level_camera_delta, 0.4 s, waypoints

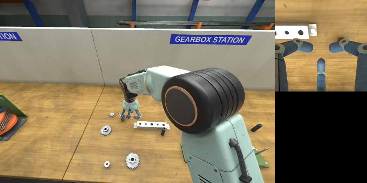R -39 560 401, 1 100 -1, -84 1 55, 35, tips 0 -26 132, 21 13 132, -22 13 132. Base. Camera 645, 0 66 75, 100 0 0

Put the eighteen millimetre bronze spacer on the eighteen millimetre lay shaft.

R435524524501500501501t500500500i500500500m500500500 B500500500
